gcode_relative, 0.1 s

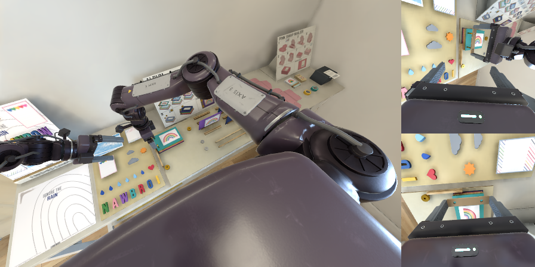R 542 11 97, 0 0 -100, 100 -1 0, 99. L 499 149 197, -1 -71 -70, -1 -70 71, 110. Base. Head -31 58. Camera 116 -33 702, 45 -27 -85, -51 -86 0

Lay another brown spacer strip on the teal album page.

T1 G91 G1 X-0.5 Y-0.9 Z0.0 A0.0 B0.0 C0.0 S88.0
T2 G91 G1 X-0.6 Y-0.9 Z0.0
